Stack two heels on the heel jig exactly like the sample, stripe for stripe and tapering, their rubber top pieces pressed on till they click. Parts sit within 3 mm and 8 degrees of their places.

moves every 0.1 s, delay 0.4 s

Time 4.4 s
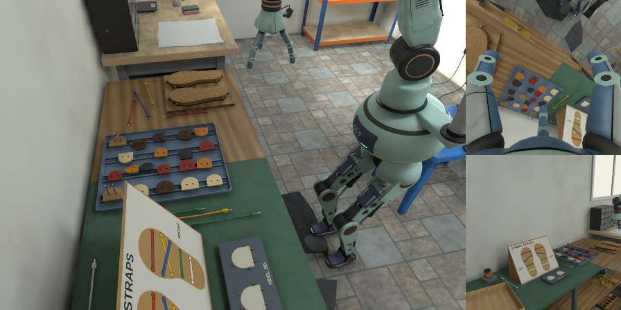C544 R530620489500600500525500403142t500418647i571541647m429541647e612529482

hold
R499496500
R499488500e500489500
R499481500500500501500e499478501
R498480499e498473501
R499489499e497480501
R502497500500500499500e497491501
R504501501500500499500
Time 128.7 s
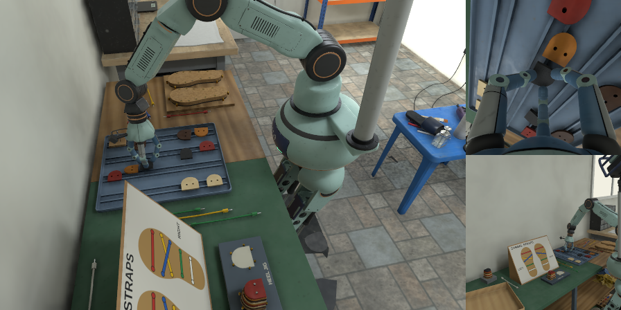C544 R429686437504597476483524595028t500479645i520511646m480511646e487561458

R516464483501492501500t500514494i481490490m519490490
R523474474502489502500t500515493i480489489m520489489
R530486465502486503500t500516493i479488488m521488488
R534495461502485503500t500516492i478488487m522488487
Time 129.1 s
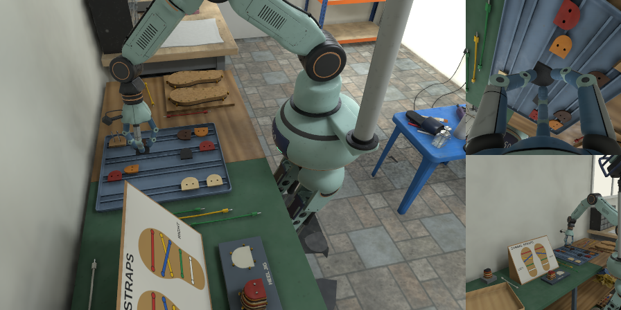C544 R430666436504597476481524595028t500479645i520511646m480511646e496548458

R536500460502484503500
R536500459502483503500
R536500459502483503500
R536500460502483503500
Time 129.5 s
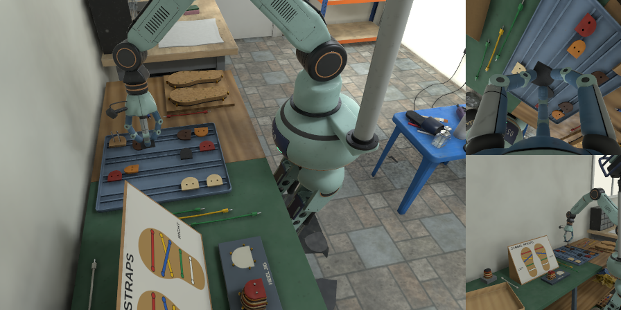C544 R441656424503598480464520591028t500479645i520511646m480511646e506539452

R536499460502483503500
R536500459503483503500
R536500459503483502500
R535500460502484502500
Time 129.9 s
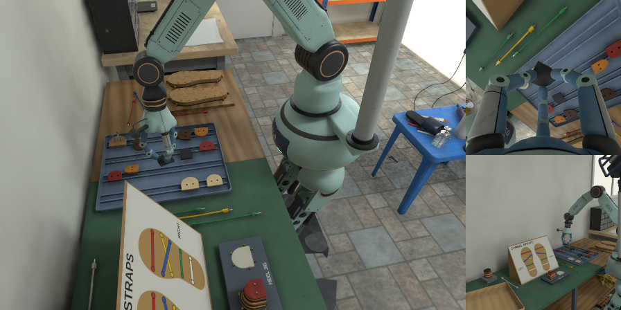C544 R456657406503599484441514580028t500479645i520511646m480511646e514535443

R536500459502484502500
R536499459502483501500
R534499459502483501500
R534500458502483501500
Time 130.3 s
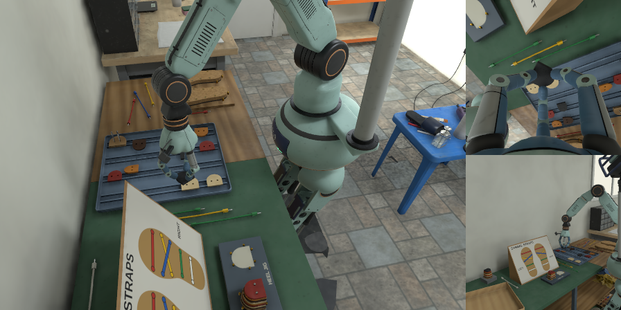C544 R472656389502599489422508562028t500479645i520511646m480511646e521534434

R534501457502483501500
R533500457502483501500
R531500457502483501500
R530500456501482501500
